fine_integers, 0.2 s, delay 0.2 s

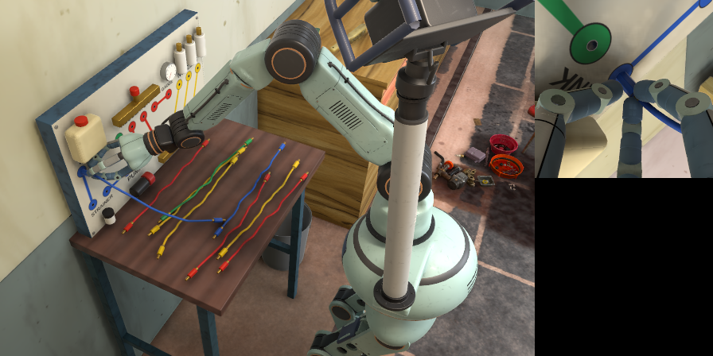R 667 269 1071, 74 58 -34, -68 66 -34, 11, tips 0 -10 146, 11 12 148, -6 13 149. Base. Camera -133 911 1948, 32 -64 -70, -89 -45 1
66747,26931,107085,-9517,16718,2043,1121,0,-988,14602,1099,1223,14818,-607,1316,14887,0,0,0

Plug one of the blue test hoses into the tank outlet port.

67485,27004,107553,-9677,16742,1817,1152,0,-1734,14706,1350,856,14618,-1256,776,14592,-16,1,3
